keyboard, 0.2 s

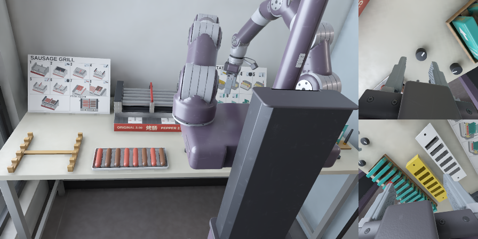R 297 510 1132, 0 100 0, 39 0 92, 94. L 119 710 979, 0 100 1, 70 0 -71, 46. Base. Camera 1610, 6 53 84, 99 -10 0

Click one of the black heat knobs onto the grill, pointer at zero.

R> f1 L> d1 f3 s5 e1
